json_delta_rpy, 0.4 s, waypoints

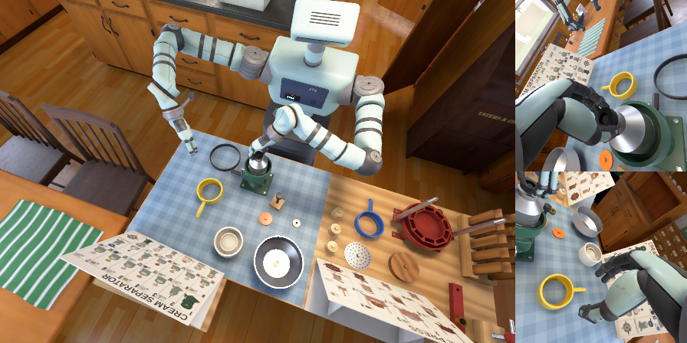R 500 -317 282, 0 0 -100, 71 71 0, 48, tips 13 9 104, 20 70 105, 5 70 105. L 423 -84 234, -1 1 -100, -70 71 1, 25, tips 13 -21 104, 20 -58 105, 5 -59 105. Base. Camera 870 41 970, -45 -13 -88, -33 94 3

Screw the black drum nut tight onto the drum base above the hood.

{"right": {"position": {"x": -0.2, "y": -0.8, "z": -0.2}, "thumb": {"thumb_x": 0.0, "thumb_y": 0.2, "thumb_z": 0.0}, "index": {"index_x": 0.0, "index_y": 0.6, "index_z": 0.0}, "middle": {"middle_x": 0.0, "middle_y": 0.4, "middle_z": 0.0}}, "left": {"position": {"x": 0.3, "y": -0.3, "z": -0.5}, "rotation": {"roll": -0.4, "pitch": 0.0, "yaw": -50.6}, "grip": 0.12, "thumb": {"thumb_x": 0.5, "thumb_y": -16.3, "thumb_z": -4.7}, "index": {"index_x": -0.7, "index_y": 5.5, "index_z": -1.8}, "middle": {"middle_x": 0.2, "middle_y": 7.0, "middle_z": -2.9}}}
